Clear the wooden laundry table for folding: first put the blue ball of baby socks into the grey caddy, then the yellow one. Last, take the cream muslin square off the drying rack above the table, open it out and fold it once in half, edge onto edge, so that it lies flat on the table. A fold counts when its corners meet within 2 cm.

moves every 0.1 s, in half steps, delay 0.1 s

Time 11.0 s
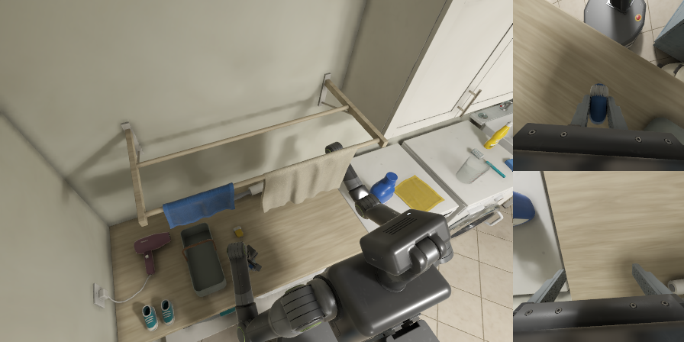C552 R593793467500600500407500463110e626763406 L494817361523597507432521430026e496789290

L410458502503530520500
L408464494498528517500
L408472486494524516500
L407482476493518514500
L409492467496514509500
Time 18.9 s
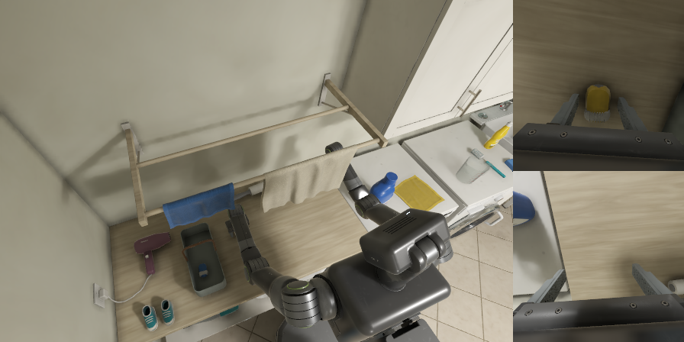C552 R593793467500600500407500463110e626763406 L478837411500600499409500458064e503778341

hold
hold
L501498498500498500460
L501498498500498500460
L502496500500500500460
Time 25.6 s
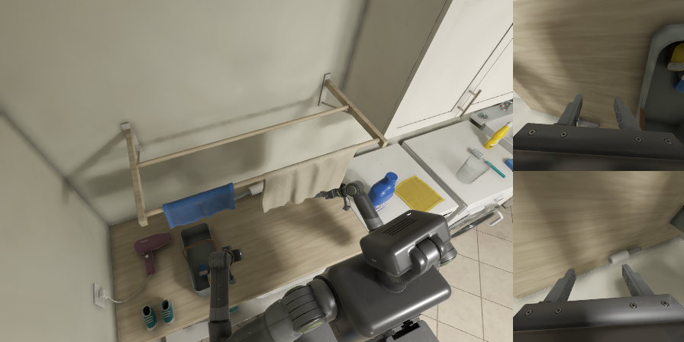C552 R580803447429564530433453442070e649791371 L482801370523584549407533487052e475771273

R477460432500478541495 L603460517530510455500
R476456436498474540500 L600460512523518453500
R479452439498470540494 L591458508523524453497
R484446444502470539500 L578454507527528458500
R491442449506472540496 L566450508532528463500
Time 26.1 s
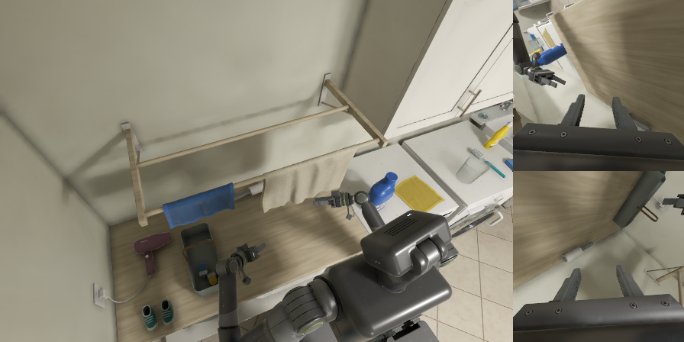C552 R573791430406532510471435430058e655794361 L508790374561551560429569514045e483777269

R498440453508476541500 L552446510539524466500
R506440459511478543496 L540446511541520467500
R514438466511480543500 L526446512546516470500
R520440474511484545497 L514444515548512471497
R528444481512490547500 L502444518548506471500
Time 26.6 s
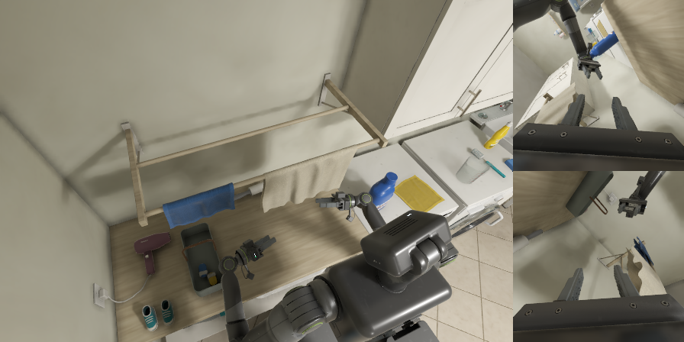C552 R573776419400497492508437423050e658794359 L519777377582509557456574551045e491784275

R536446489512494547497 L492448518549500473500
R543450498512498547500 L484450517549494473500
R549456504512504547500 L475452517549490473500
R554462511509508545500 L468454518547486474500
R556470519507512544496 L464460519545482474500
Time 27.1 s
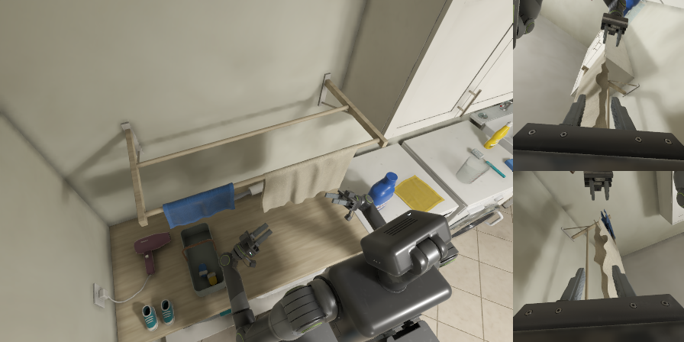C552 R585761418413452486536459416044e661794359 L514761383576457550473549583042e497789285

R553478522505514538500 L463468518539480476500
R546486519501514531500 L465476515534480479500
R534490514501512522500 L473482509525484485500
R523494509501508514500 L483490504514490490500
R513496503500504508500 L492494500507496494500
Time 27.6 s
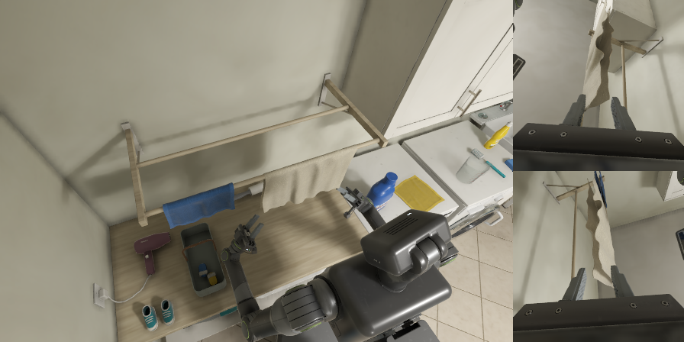C552 R597757424429430493535473410040e662794359 L505754387557430543466527590042e502792295

L500498498501498498500
hold
hold
L501498498
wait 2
R501498496
hold
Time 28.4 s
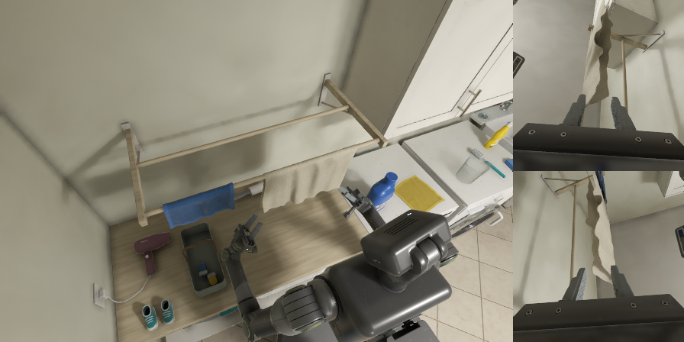C552 R598757424431428494535474410040e662794359 L504754387555428543465526590042e502792296

hold
hold
R495488495500500500486 L509488504500500500484
R486478495 L517476508
R482472494 L521470511
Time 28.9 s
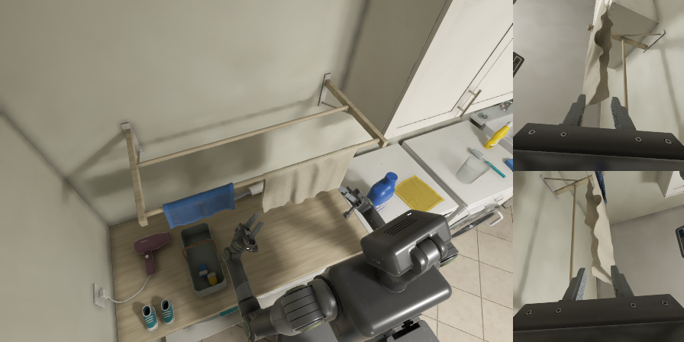C552 R597755423431428494535474410040e662794358 L506752388555428543465526590042e503792296

R480472493 L523470511
R479474491 L523470509
R481474490 L523472509
R481474490 L522472507
R483476490 L522474507
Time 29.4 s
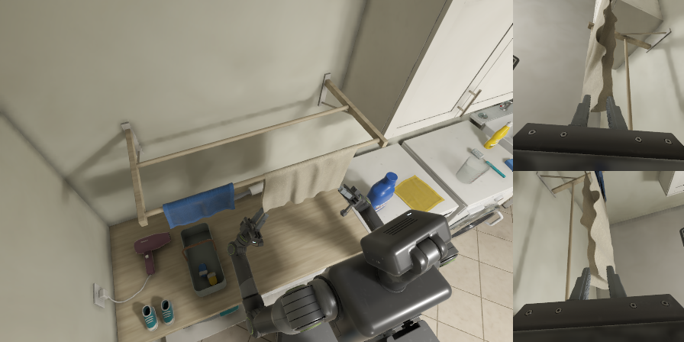C552 R591748422431428494535474410026e658794358 L512745391555428543465526590026e506793299

R485480491 L520478505
R488484493 L515482502
L508490500
hold
hold
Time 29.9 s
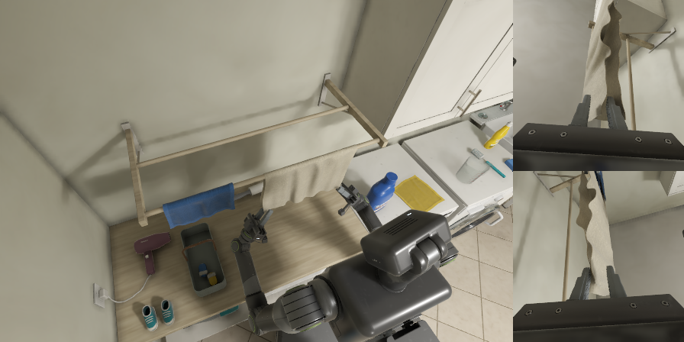C552 R588744420431428494535474410026e655795357 L515740393555428543465526590026e508794301

R501498498502500500474 L501500498500500500474
hold
R501500498500500500500
R501500498
hold
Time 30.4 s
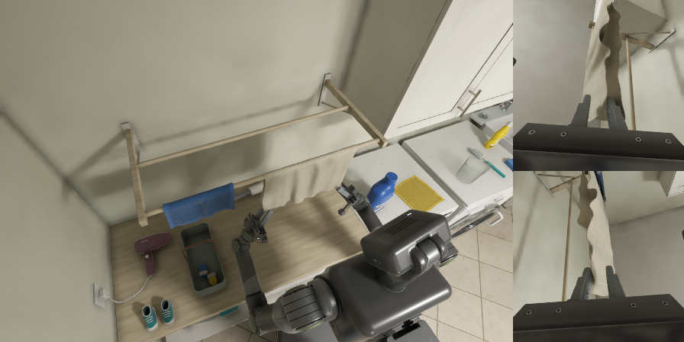C552 R588744420431428494535474410016e655795358 L515740393555428543465527590020e508794301

hold
hold
hold
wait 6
R509486485495498495500 L506494482494502500500
R516472473489498490500 L512486466485502500500
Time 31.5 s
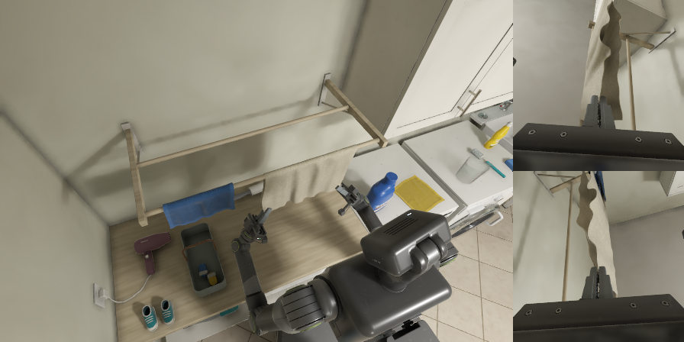C552 R588744420431428494535474410002e655795358 L515740393555428543465527590002e508794301

R524456463483498484500 L516472457475502500500
R526442463476496477500 L518460456467506500500
R524436473473492474500 L512450466463508501500
R519436485473490474500 L505442480461508502500
R513440493471490474500 L504440491463510499500
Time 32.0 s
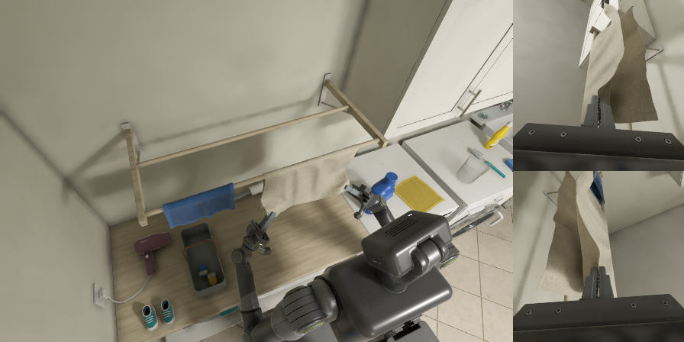C552 R593733413420440502532455417002e673791354 L519733384557439555468546583002e501791285

R509444496472492478500 L503440495465510499500
R507448496475492482500 L501446496466508496500
R505452497475492482500 L500450494469506493500
R501456498473494484500 L501454496471506493500
R501458498474496488500 L501458498473506492500
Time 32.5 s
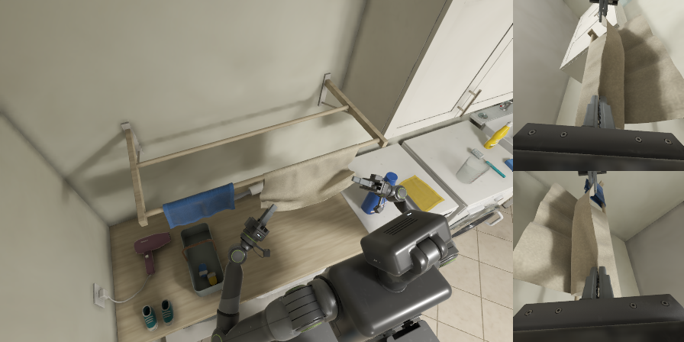C552 R596716412408462508524427436002e697773369 L519716382562462569475574563002e475774281

R500462502475496490500 L498462500475504492500
R499466504474496488500 L497464503473504492500
R499466504474496488500 L497466505473504490500
R499464504474496488500 L497466505473504490500
R499460504472496488500 L499462504470504489500
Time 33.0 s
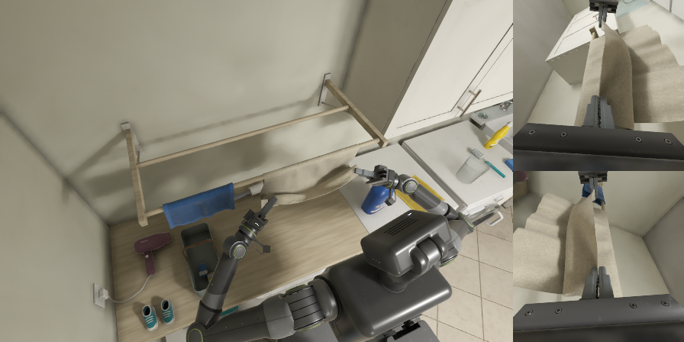C552 R595706413403476512516411457002e707754380 L519706383563476574483589543002e459754283

R499458504470496489500 L499456502470504489500
R499452504468496487500 L499450502468502487500
R500444502466498486500 L499446502466502486500
R502436500464500486500 L498436500465500484500
R501428498464502486500 L499428496465498484500
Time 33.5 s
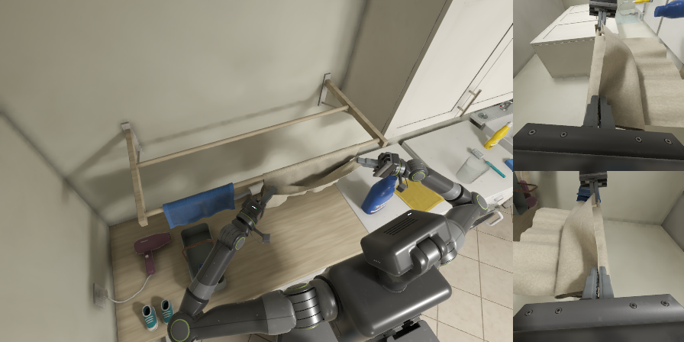C552 R594693415401492513506401485002e711731390 L518693385564493577494599515002e450732287

R503418495462502487500 L501418496463498485500
R503408495462504487500 L501408496463496485500
R503396495468506487500 L503396495468494487500
R502386493477506491500 L502386493477492489500
R503382489488508495500 L503380489488492495500
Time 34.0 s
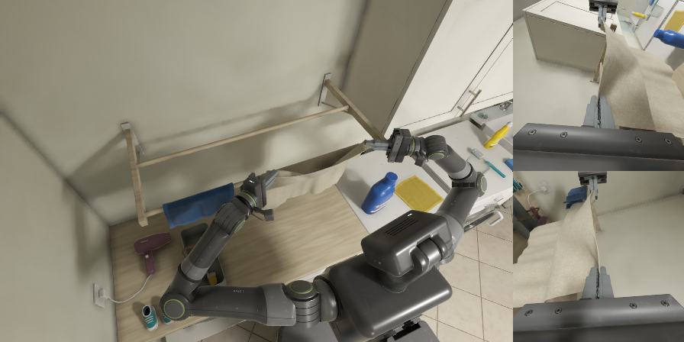C552 R595669415402511516493402519002e702713404 L518669385561511578507598481002e447713304

R506380482497508497500 L508378483498492500500
R510378475501508498500 L510378475500492502500
R511378470504508499500 L511380470500492502500
R511380470504508501500 L513382470503492503500
R512382472504508501500 L512382472503492503500
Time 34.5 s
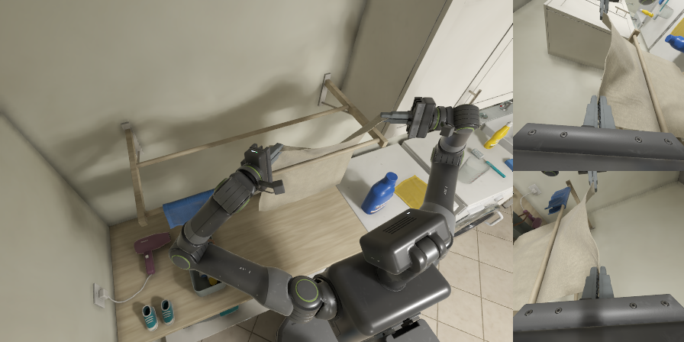C552 R596636411404515523490403524002e677691418 L519636381555515582510597476002e455691331

R510382475504506501500 L510380475502494501500
R510382475504506501500 L513380476505494503500
R510382473507506502500 L512382474507496504500
R511382470511504503500 L511382470509496504500
R513380470512502505500 L511382468513496503500
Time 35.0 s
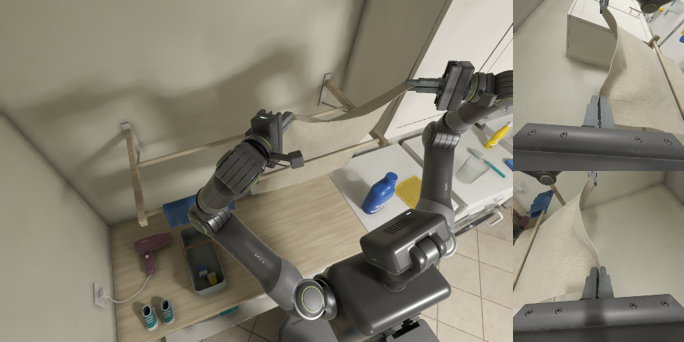C552 R599603405405514528492402520002e657662415 L522603375550514585508598479002e473662343

R513384470514502507500 L511384470514496505500
R510398473514504507500 L510398475514498505500
R509414479512502505500 L509414479513498503500
R507436488509502504500 L503438487511498501500
R504458493505502505500 L502458491507500502500
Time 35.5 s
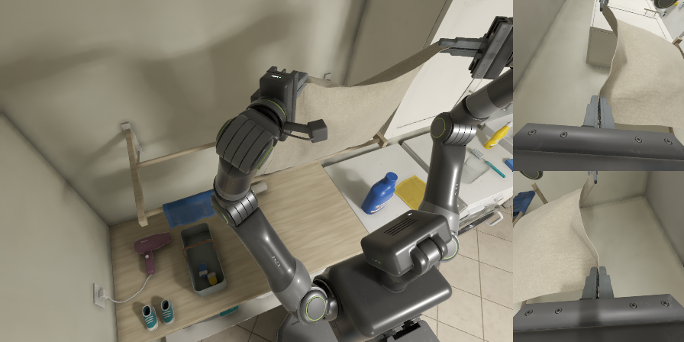C552 R602574397405507531496401509002e647640398 L525574367548507587504599490002e491640337

R501480498503500503500 L499478496504500501500
hold
R501498498
hold
hold
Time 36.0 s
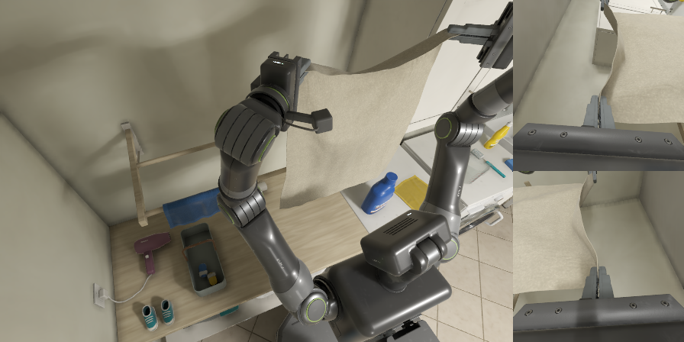C552 R602569397405505532497400507002e646636394 L525569367548505588503600493002e494636335

hold
R504498491 L504498491
R504498491 L504498491
hold
hold
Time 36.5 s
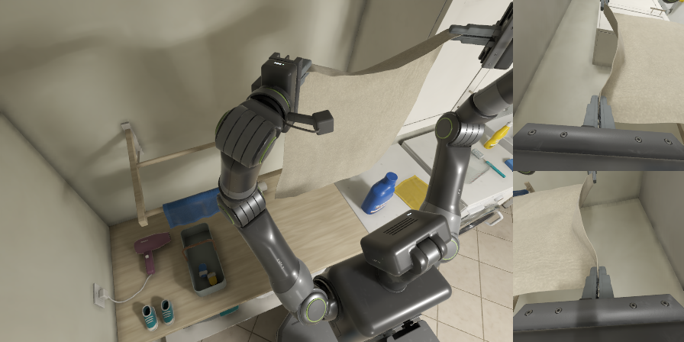C552 R602568396405505532497400507002e646636394 L525568366548504588503600493002e494636334

R501500498
hold
hold
hold
hold
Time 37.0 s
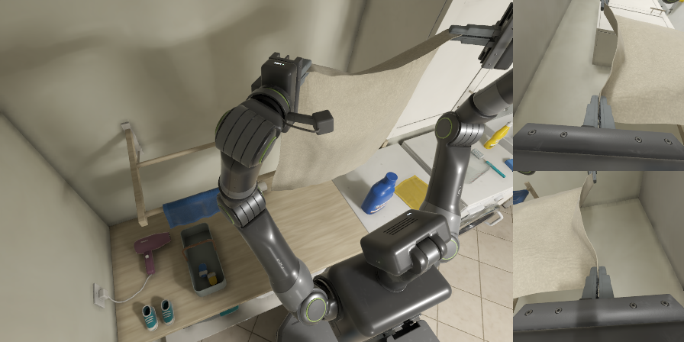C552 R602569396405505532497400507002e646636394 L525569366548505588503600493002e494636334

hold
hold
hold
hold
hold
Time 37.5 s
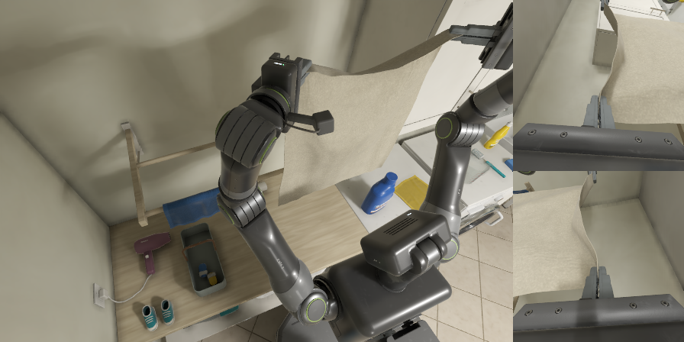C552 R602569396405505532497400507002e646636394 L525568366548504588503600493002e494636334

hold
hold
hold
hold
hold
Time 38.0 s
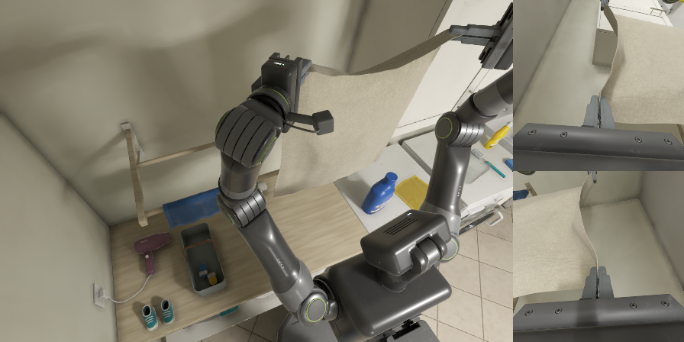C552 R602569396405505532497400507002e646636394 L525568366548504588503600493002e494636334

hold
hold
hold
hold
hold
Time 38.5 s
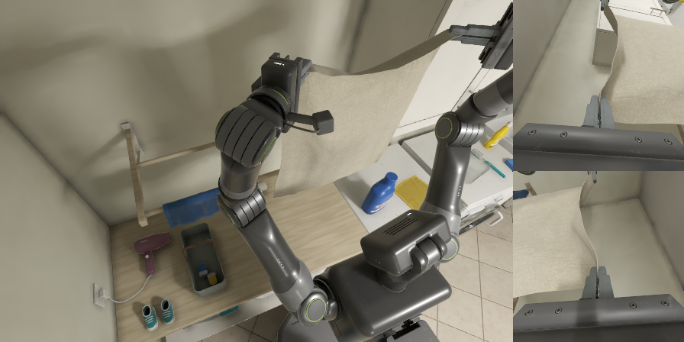C552 R602569396405505532497400507002e646636394 L525568366548504588503600493002e494636334

hold
hold
hold
hold
hold
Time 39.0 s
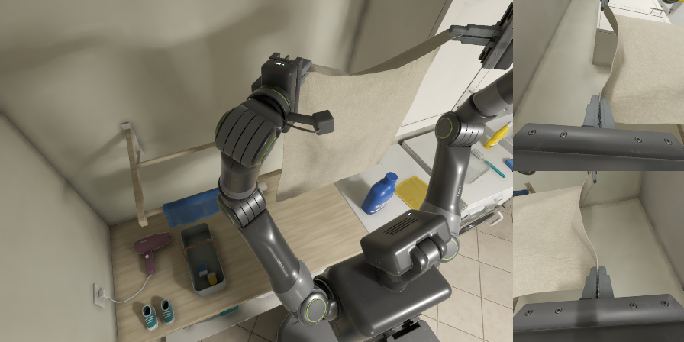C552 R602569396405505532497400507002e646636394 L525568366548504588503600493002e494636334

hold
hold
hold
hold
hold
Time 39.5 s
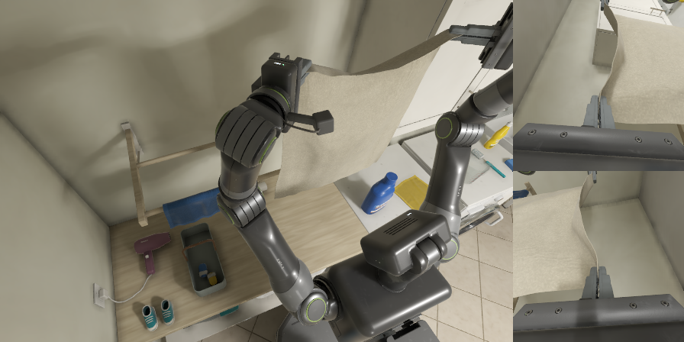C552 R602569396405505532497400507002e646636394 L525568366548504588503600493002e494636334

hold
hold
hold
hold
hold
hold
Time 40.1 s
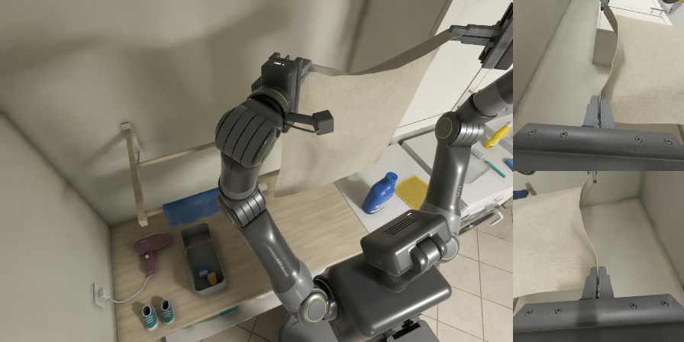C552 R602569396405505532497400507002e646636394 L525568366548504588503600493002e494636334

hold
hold
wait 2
R503522495496500499500 L501522496496500499500
R503548495489500497500 L501548496489502497500
R502574500482498492500 L500574498482502492500
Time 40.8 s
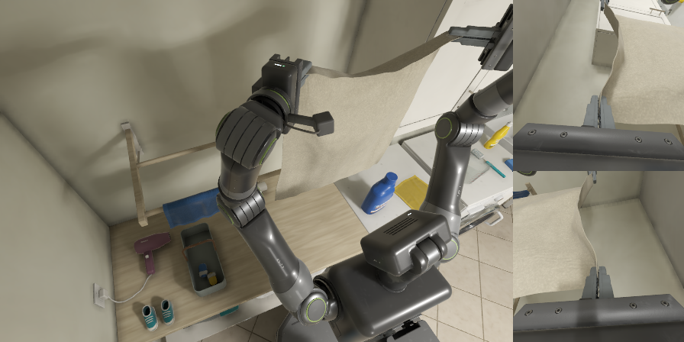C552 R602571396405505532497400508002e647637396 L525570366548506588503600492002e493637335

R500596500475496490500 L500596498475502490500
R502612500470494489500 L499612496470504487500
R503622495468494487500 L500622494467506485500
R504624493466494486500 L502624493466506486500
R504624491463494485500 L502624491466506486500
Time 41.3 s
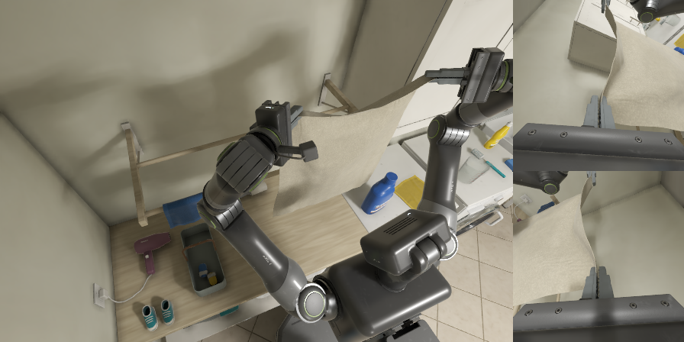C552 R602598396405520526489406531002e655654409 L525598366552520583514594469002e478654340

R504624491464494486500 L504624491466506486500
R502626493466492486500 L502626491466508486500
R503624495467490485500 L502624491466510488500
R504624493470490487500 L502624493468510487500
R504624493470490487500 L502624493468510489500
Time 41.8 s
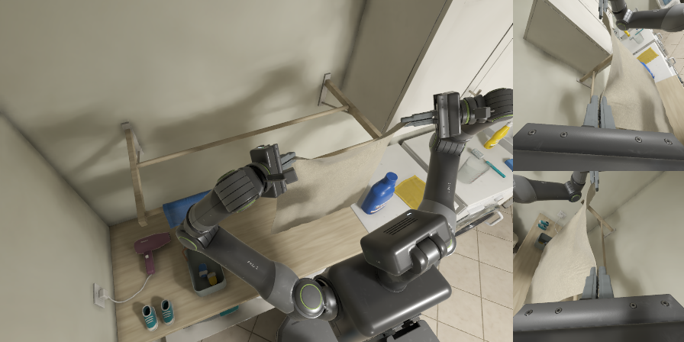C552 R603634395408538510475423559002e671677417 L525634365560538570522577440002e460677334

R506624490470490487500 L503624489469510491500
R507624488471492485500 L505624486469508491500
R507622486471494485500 L504622484469508491500
R506620484473494484500 L504620483469506491500
R508618483473494484500 L504618483471506493500
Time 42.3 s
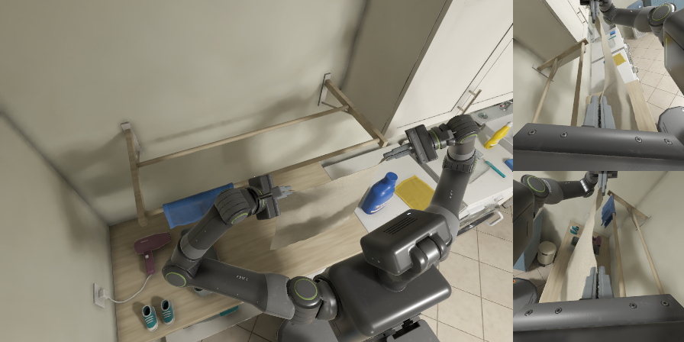C552 R603666394413549492462444574002e693699411 L526666363569549553523555420002e449700316

R509614485476496485500 L504616483474504494500
R507612488481498488500 L504612484478502495500
R507608488485498491500 L505608486483502496500
R508604490490500492500 L503602489485500498500
R503598497 L499596496494498501500
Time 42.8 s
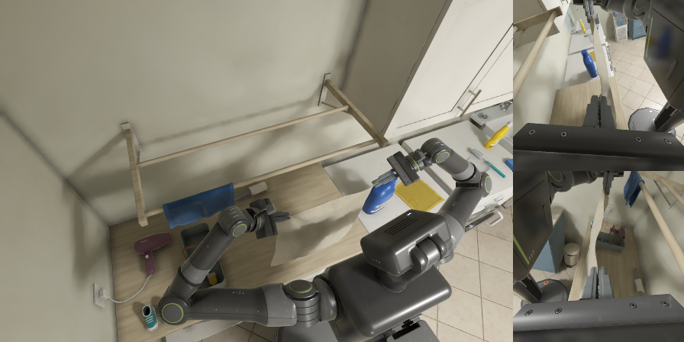C552 R605701390420555476453469583002e707713398 L528701360575556536522531407002e446714296

R500586506506502499500 L495588505506498507500
R493568522524504506500 L488568519522496513500
R489548538541506515500 L484548533537494517500
R486534543548508517500 L479534540546492519500
R485526545546508519500 L480526544548492517500
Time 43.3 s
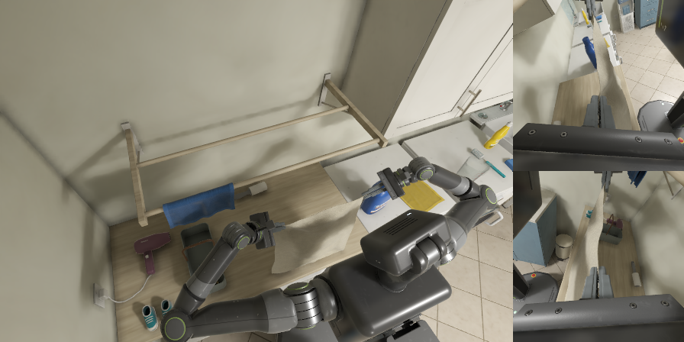C552 R603723395418555486457455578002e713723389 L525723364569556546522545413002e448724286

R481528554546508519500 L478528551548492517500
R479534563544508520500 L474534560546492517500
R474542568539510517500 L470544569539490515500
R472552571534512514500 L470552571534490512500
R474558570527512510500 L470558569526488512500
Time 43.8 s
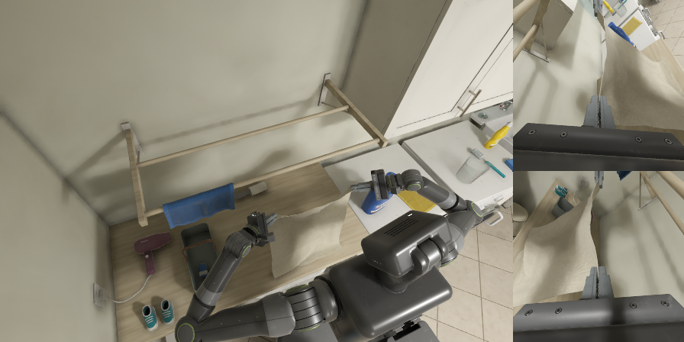C552 R597733411409539513473420554002e707747385 L519733380557540572517580442002e456748287

R476562568522514505500 L471562565519486512500
R475566566517514504500 L473566565515486509500
R473568566513514501500 L473568566510486508500
R472570571508514498500 L472570569506484507500
R473570573505514497500 L469572572501484506500
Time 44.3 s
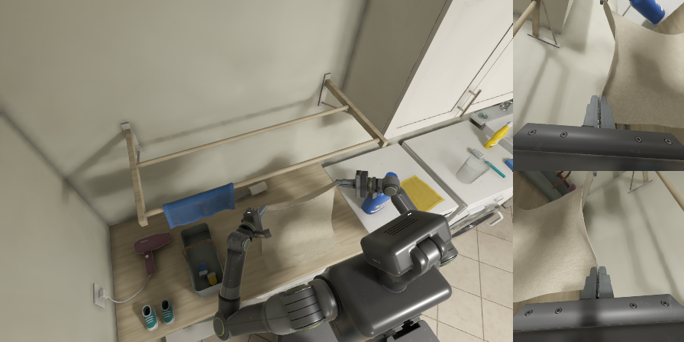C552 R589751431410530531484410539002e683779376 L511751400545530584515590460002e480779297

R473570573500516494500 L469570574495486505500
R471570575496516491500 L469568574491486504500
R471570575493514489500 L469570572488486503500
R473570573491514488500 L470570569486486501500
R474570570491516488500 L470570569484484502500
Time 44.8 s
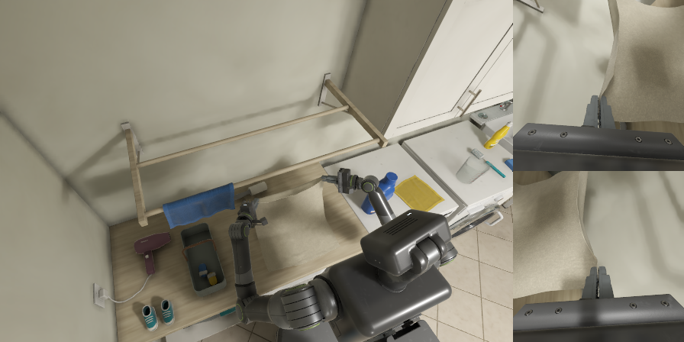C552 R581771453417536542483411543002e660788375 L502771422532536588517589457002e497788311

R476572568493516487500 L471574567484484504500
R477576566493514487500 L472576563486486503500
R478578561493514489500 L474578560489486505500
R480578559495514489500 L475578556489486505500
R481578554495514489500 L476578551489486505500
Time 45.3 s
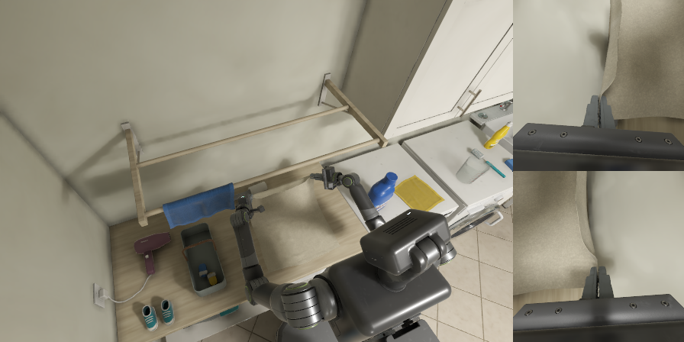C552 R573793472428549549479417552002e644787381 L495794441519549585521583448002e505787326

R484576551496514491500 L477576547489488505500
R485576547498512490500 L478576545491488504500
R486572545498510490500 L479572540491488504500
R489564540496510491500 L480564536493490504500
R495548528496508493500 L484548525495492503500
